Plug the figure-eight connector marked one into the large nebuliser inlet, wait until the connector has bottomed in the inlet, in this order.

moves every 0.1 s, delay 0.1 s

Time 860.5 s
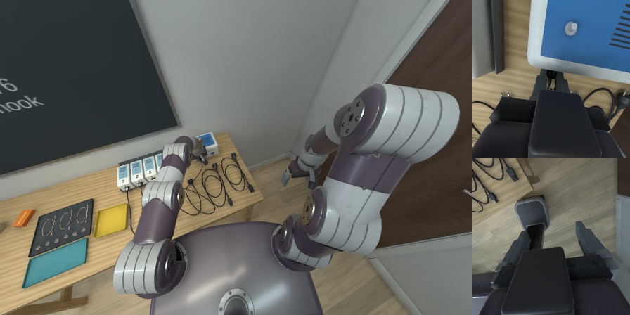C554 R562650327500600499599500513094e550536289 L441716402489596524591500541019e449615335

L499499499
L499499500500500500500
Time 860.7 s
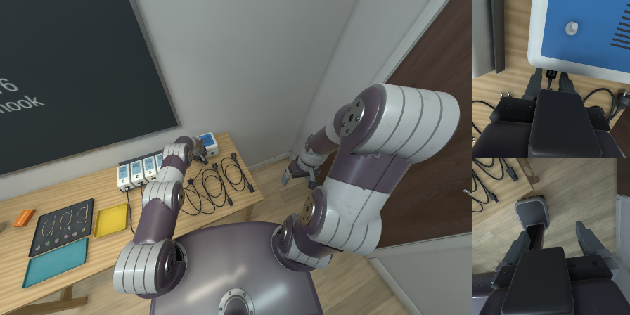C554 R562650328500600499599500513094e550536290 L441716403489597523591500542040e449615335

L500498499
L501493498
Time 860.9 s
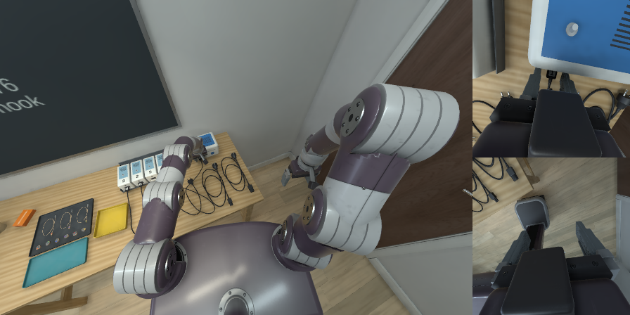C554 R562650328500600499599500513094e550536290 L441716403489597523591500542040e449616336

L501487496500500500520
L502477492
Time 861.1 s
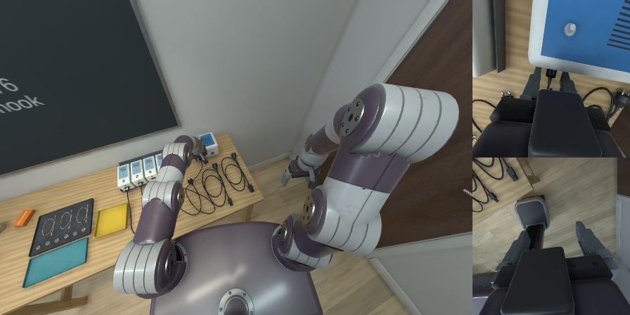C554 R562650328500600499599500513094e550536290 L441714402489597524591500542054e449614335

L504468488
L507462483
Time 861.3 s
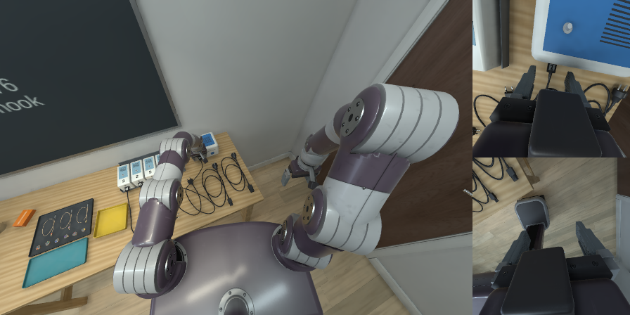C554 R562650328500600499599500513094e550536290 L442708401489596524591500542060e449608335

L508460479
L508465478
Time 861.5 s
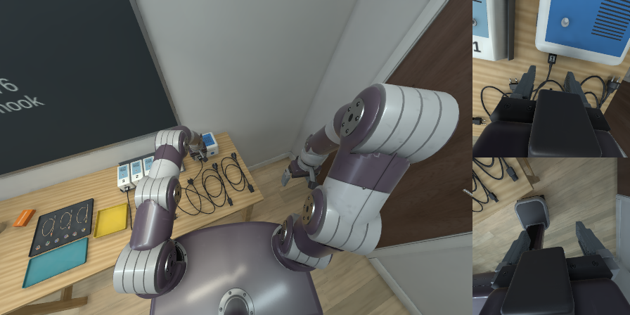C554 R562650328500600499599500513094e550536290 L444700397489596524591500541060e450598334

L508473480
L506482485
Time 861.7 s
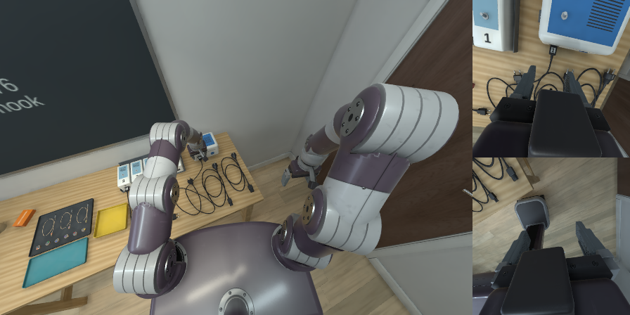C554 R562650328500600499599500513094e550536290 L445693393489596524591500542060e451588332

L503490490
hold
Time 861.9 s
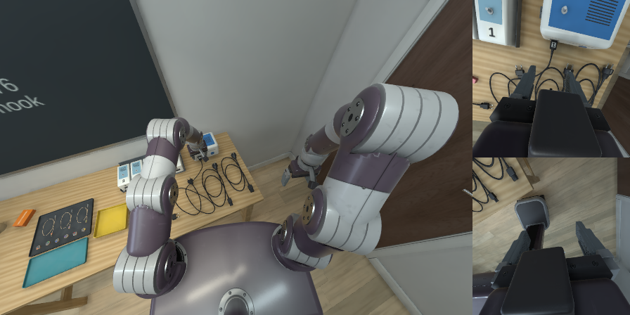C554 R562650328500600499599500513094e550536290 L447690391489596524591500541060e452583330

L500498498
L500499499500500500500
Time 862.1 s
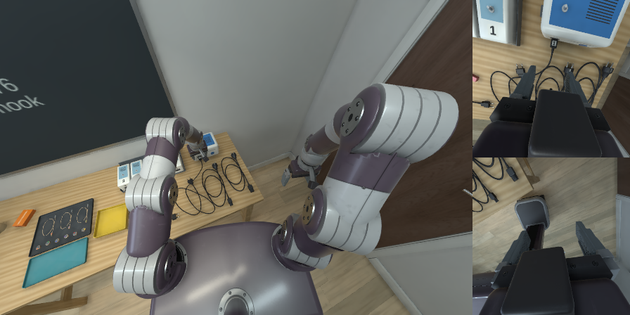C554 R562650328500600499599500513094e550536290 L447689390489597524591500542060e452581330

hold
hold
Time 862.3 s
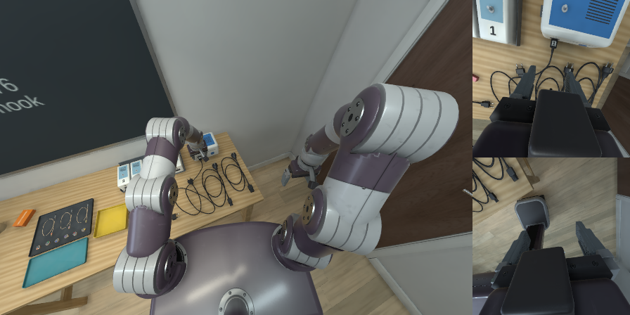C554 R562650328500600499599500513094e550536290 L447689390489597524591500542060e452581330

hold
L499499499
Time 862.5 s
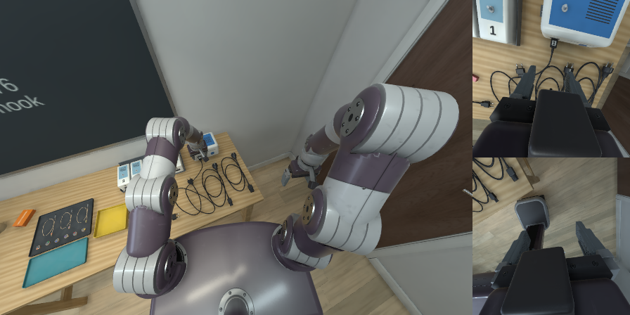C554 R562650328500600499599500513094e550536290 L447689390489597524591500542060e452581330

hold
hold
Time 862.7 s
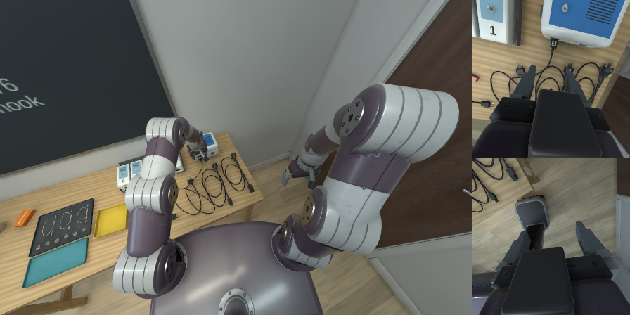C554 R562650328500600499599500513094e550536290 L447689390489597524591500542060e452581330

hold
hold
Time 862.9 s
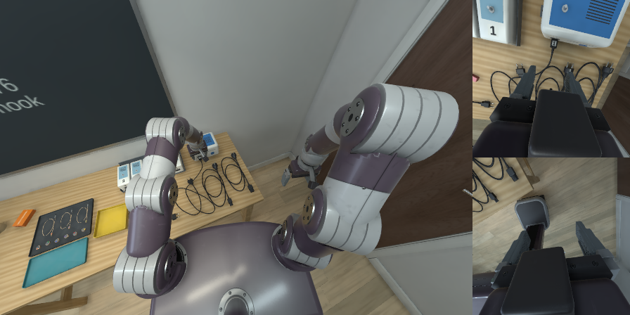C554 R562650328500600499599500513094e550536290 L447689390489597524591500542060e452581330

hold
hold
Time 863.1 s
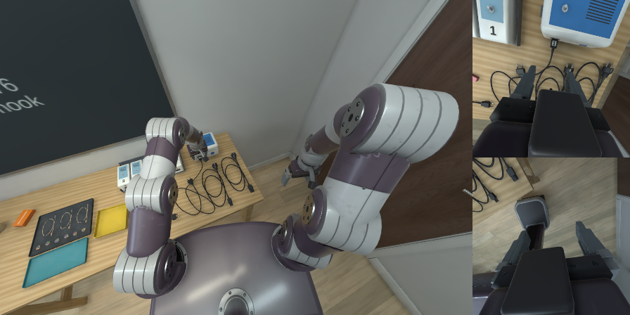C554 R562650328500600499599500513094e550536290 L447689390489597524591500542060e452581330

hold
hold
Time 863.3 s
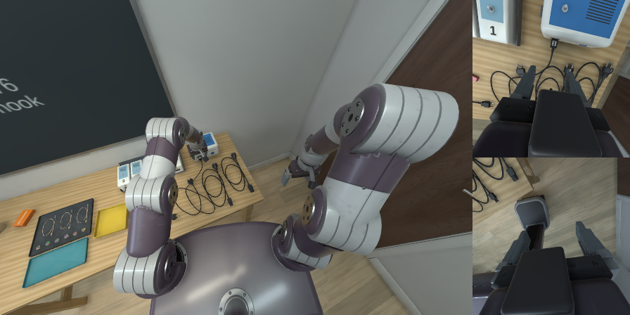C554 R562650328500600499599500513094e550536290 L447689390489597524591500542060e452581330

hold
hold
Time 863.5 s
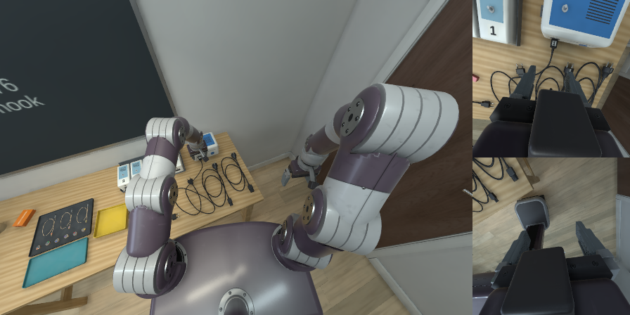C554 R562650328500600499599500513094e550536290 L447689390489597524591500542060e452581330

hold
hold
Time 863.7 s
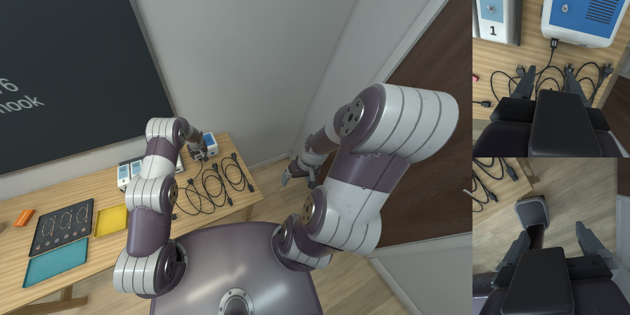C554 R562650328500600499599500513094e550536290 L447689390489597524591500542060e452581330

done
